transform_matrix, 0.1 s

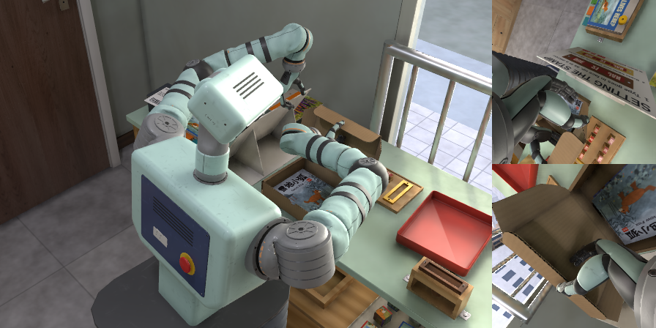R 609 119 206, 98 4 17, 17 1 -98, 45, tips 12 8 104, 18 64 105, 4 66 105. L 586 285 250, 54 -16 -83, 81 -18 56, 37, tips 13 -14 104, 17 -64 105, 3 -64 106. Base. Camera -442 -666 1139, 51 58 -63, 75 -66 0
right matrix: 0.043 0.173 0.984 0.609 -0.999 0.008 0.043 0.119 -0.001 -0.985 0.173 0.206; gripper: 0.045; thumb: 0.012 0.008 0.104; index: 0.018 0.064 0.105; middle: 0.004 0.066 0.105
left matrix: 0.233 0.808 0.541 0.586 0.972 -0.176 -0.155 0.285 -0.030 0.562 -0.827 0.250; gripper: 0.037; thumb: 0.013 -0.014 0.104; index: 0.017 -0.064 0.105; middle: 0.003 -0.064 0.106
base: 0.000 0.000 0.000

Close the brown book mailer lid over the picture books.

right matrix: 0.040 0.174 0.984 0.611 -0.999 0.007 0.040 0.118 0.000 -0.985 0.174 0.199; gripper: 0.030; thumb: 0.012 0.020 0.103; index: 0.018 0.070 0.106
left matrix: 0.232 0.808 0.541 0.588 0.972 -0.176 -0.154 0.285 -0.029 0.562 -0.827 0.249
